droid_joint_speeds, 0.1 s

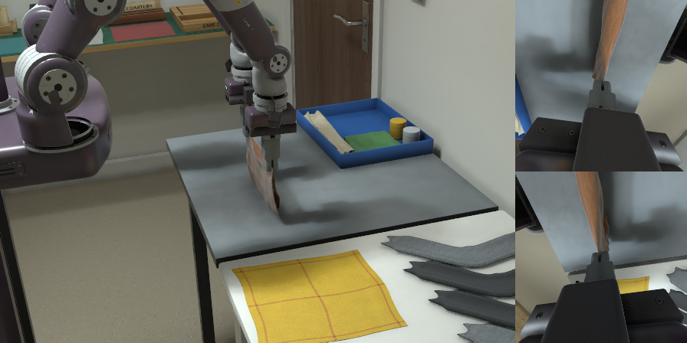R joints -12 35 26 88 1 33 -79, 459 -103 134, -4 0 -100, 100 0 -4, 3. L joints -14 32 32 84 1 34 -77, 460 88 135, -3 -1 -100, -100 0 3, 2. Torso joints 772. Base. Camera 127 -1410 766, 20 88 -43, 97 -25 -5

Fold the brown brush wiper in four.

[-0.06, -0.26, 0.12, 0.32, 0.00, -0.16, 0.09, 0.97, -0.04, -0.24, 0.12, 0.30, 0.01, -0.13, 0.04, 0.95, 0.000, 0.000, 0.000, 0.00]
